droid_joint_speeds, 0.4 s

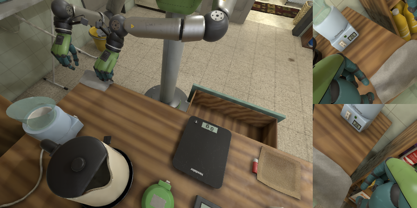R joints 16 27 7 106 32 -86 -1, 543 -354 919, 1 5 -100, 100 8 1, 5, tips 15 32 124, 15 61 125, 7 44 74, -10 40 66, -22 39 60. L joints 72 -1 -90 78 39 -69 70, 553 -175 915, -2 -4 -100, -95 30 0, 6, tips 15 -32 124, 16 -62 125, 6 -43 74, -10 -40 66, -21 -39 60. Camera 912 172 1388, -53 -16 -83, -33 94 2

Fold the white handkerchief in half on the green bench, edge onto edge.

[-0.51, -0.18, 0.32, 0.23, 0.10, 0.81, -0.31, 0.75, 0.000, -0.037, 0.000, 0.002, 0.037, 0.000, 0.000, 0.000, 0.000, 0.000, 0.000, 0.000, 0.000, 0.000, 0.000, -0.02, -0.06, 0.00, -0.13, 0.00, 0.06, -0.04, 0.94, 0.000, 0.000, 0.000, 0.000, 0.000, 0.000, 0.000, 0.000, 0.000, 0.000, 0.000, 0.000, 0.000, 0.000, 0.000]
